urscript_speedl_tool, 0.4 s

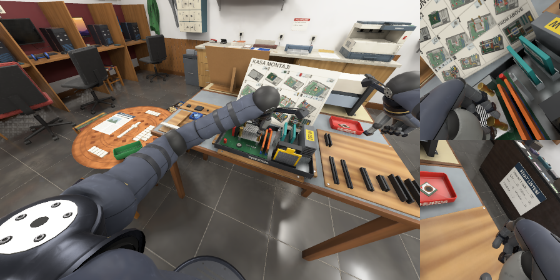R 613 341 394, -1 100 0, 99 1 14, 25, tips 17 19 106, 16 75 108, 6 44 74, -10 40 66, -21 39 60. L 210 372 447, 0 100 2, -42 2 -91, 0, tips 7 -36 124, 23 -56 126, 7 -45 69, -10 -41 62, -21 -41 56. Base. Camera 1262, 0 68 73, 100 0 0

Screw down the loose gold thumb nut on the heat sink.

speedl(in_tool([0.000, 0.000, 0.000, 0.00, 0.00, 0.00]), a=5) # right
rq_move(188) # right
set_thumb([0.000, 0.000, 0.000]) # right
set_index([0.000, 0.000, 0.000]) # right
set_middle([0.000, 0.000, 0.000]) # right
set_ring([0.000, 0.000, 0.000]) # right
set_little([0.000, 0.000, 0.000]) # right
speedl(in_tool([0.000, 0.000, 0.000, 0.00, 0.00, 0.00]), a=5) # left
rq_move(249) # left
set_thumb([-0.022, 0.042, 0.010]) # left
set_index([0.015, -0.038, 0.013]) # left
set_middle([0.000, 0.000, 0.000]) # left
set_ring([0.000, 0.000, 0.000]) # left
set_little([0.000, 0.000, 0.000]) # left
set_base([0.000, 0.000, 0.000])
